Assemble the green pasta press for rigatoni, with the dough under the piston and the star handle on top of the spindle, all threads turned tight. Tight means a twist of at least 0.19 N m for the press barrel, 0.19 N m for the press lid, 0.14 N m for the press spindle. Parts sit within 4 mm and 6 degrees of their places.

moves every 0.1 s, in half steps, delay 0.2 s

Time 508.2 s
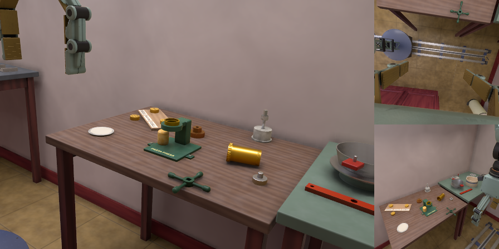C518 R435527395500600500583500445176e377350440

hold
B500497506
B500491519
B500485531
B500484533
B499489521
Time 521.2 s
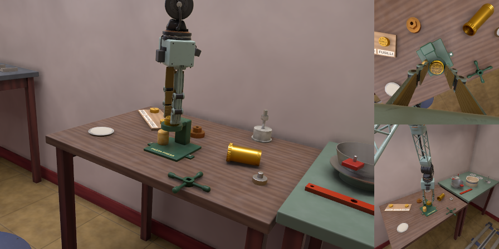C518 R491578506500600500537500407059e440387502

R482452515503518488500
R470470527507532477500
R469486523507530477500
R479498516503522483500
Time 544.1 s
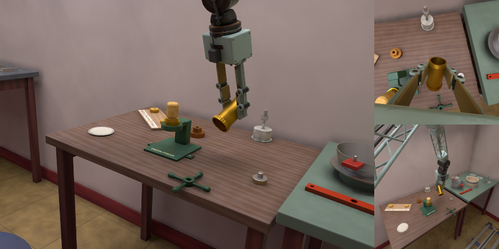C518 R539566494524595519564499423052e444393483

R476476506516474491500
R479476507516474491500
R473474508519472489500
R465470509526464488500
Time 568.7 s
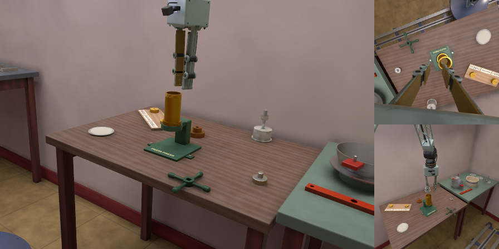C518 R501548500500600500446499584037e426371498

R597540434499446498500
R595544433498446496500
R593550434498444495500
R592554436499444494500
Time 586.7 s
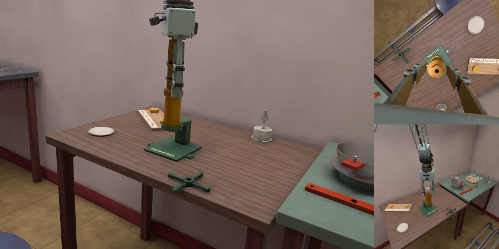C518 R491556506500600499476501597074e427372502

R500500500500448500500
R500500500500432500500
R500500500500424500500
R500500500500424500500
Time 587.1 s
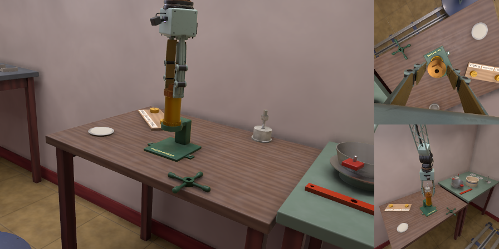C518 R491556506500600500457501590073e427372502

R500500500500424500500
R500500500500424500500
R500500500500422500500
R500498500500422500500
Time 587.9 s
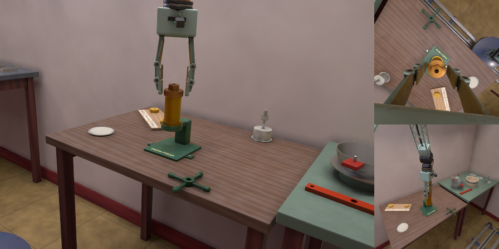C518 R491555506501600500400501493073e427372501

R500500500501422502500
R500500500500422500500
R500500500500420500500
R500500500500420500500
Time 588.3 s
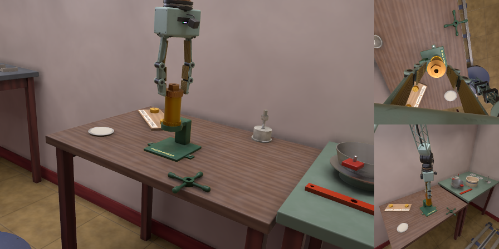C518 R491555506500600501423501436074e427372501

R501500502500420500500
R500500500500420500500
R500500500500420500500
R500500500500420500500
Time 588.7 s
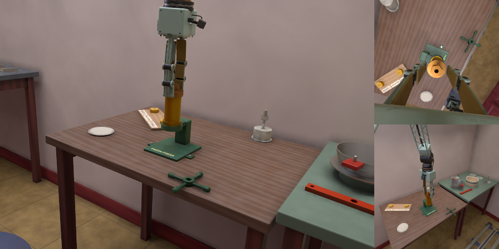C518 R491556506500600501474501403073e427372501

R500500500500422500500
R500500500499422498500
R500500500499420498500
R498500501500420500500
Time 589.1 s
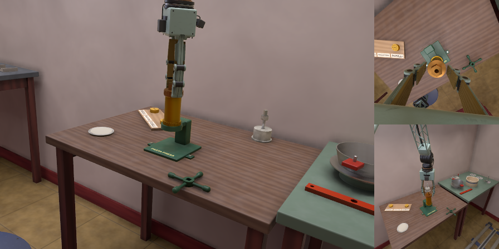C518 R491555506499600501535501406073e427372501

R500500500500420500500
R502500499500422500500
R500500500500422500500
R500500500500420500500
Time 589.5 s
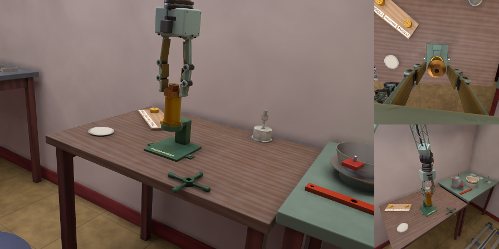C518 R491555506500600500583500444074e427372501

R500500500500420500500
R500500500500424500500
R500500500500436500500
R500500500500452500480
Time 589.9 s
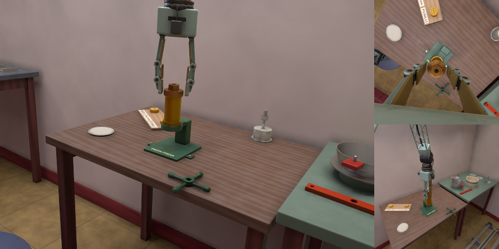C518 R491555506500600500600500502073e427372502

R500500500500474500500
hold
hold
R500500500
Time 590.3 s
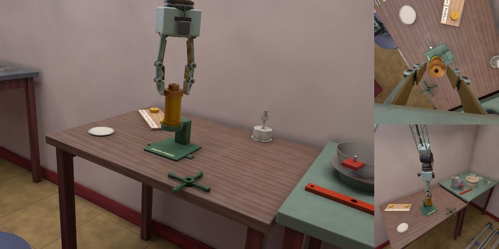C518 R491555506500600500592500539071e427372502

hold
hold
hold
R500500500500528500500
R500500500500558500500
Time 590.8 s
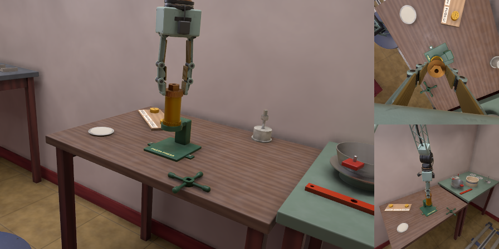C518 R491555506500600500592500538062e427372502

R500500500500572500500
R500500500500578500500
R500500500500580500500
R500500500500580500500
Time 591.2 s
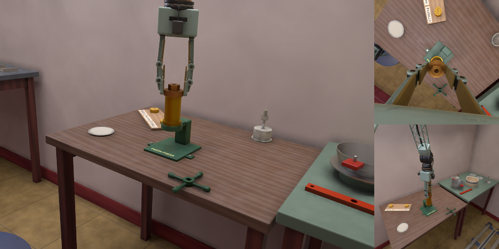C518 R491555506500600500600500495062e427372502

R500500500500578500500
R500500500500580500500
R500500500500580500500
R500500500500580500500
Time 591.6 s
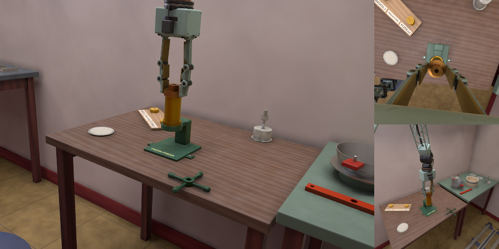C518 R491556506500600500579500439062e427372501

R500500500500578500500
R500500500500578500500
R500500500500580500500
R500500500500580500500
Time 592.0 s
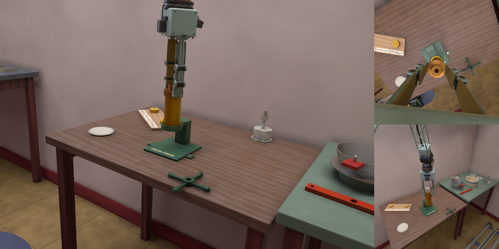C518 R491556506500600500529500404062e427372501

R500500500500580500500
R500500500500580500500
R500500500500580500500
R500500500500580500500
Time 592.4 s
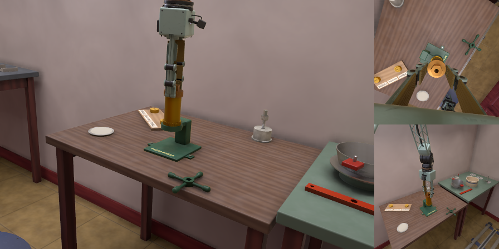C518 R491556506500600500468500405062e427372501

R500500500500580500500
R500500500500580500500
R500500500500580500500
R500500500501580502500
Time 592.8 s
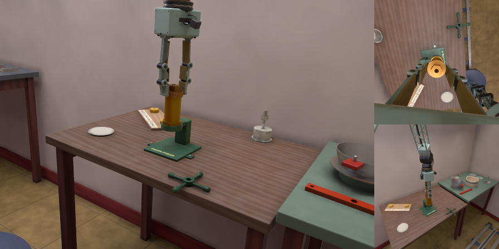C518 R491556506500600500419500441062e427372501

R500500500501578502500
R500500500500578500500
R500500500498580501500
R500500500500580500500
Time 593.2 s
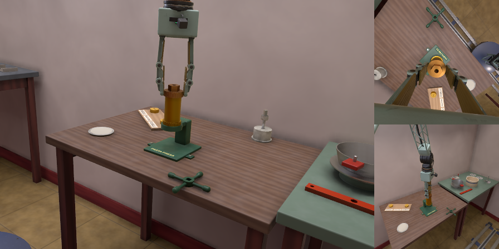C518 R491556506500600501400500499062e427372501

R500500500500580500500
R500500500500580500500
R500500500500580500500
R500500500502580499500
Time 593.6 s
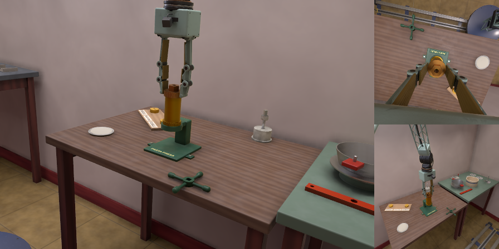C518 R491556506500600500418500557062e427372502

R500500500502574499500
R500500500500560500500
R500500500501542502511
R500500500501520502500
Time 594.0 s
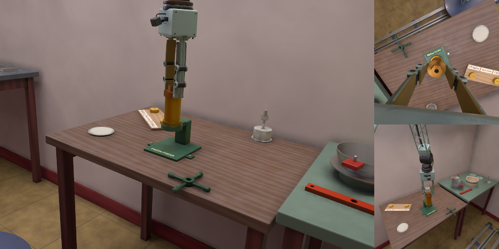C518 R491556506501600500462500593062e427372502

hold
hold
R500500500500486500500
R500500500500460500500
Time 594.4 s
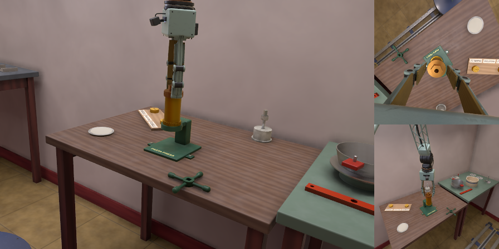C518 R491556506500600500475500597073e427373502

R500500500500438500500
R500500500500424500500
R500500500500420500500
R500500500500420500500
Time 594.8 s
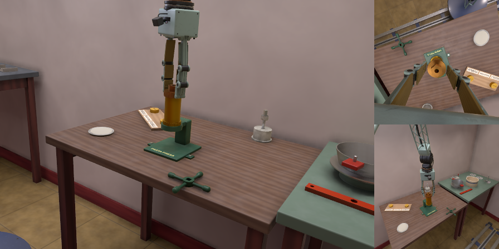C518 R491556506500600500450500587073e427373502

R500500500502420499500
R500500500502420499500
R499500498500420500500
R500500500500420500500
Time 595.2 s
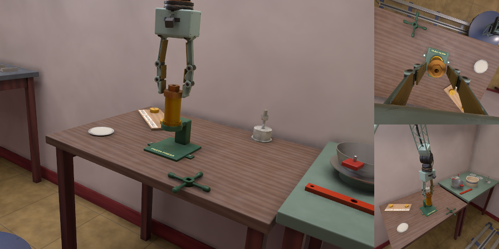C518 R491556506500600500406500534073e427372501

R500500500500420500500
R500500500500420500500
R500500500500420500500
R500500500500420500500
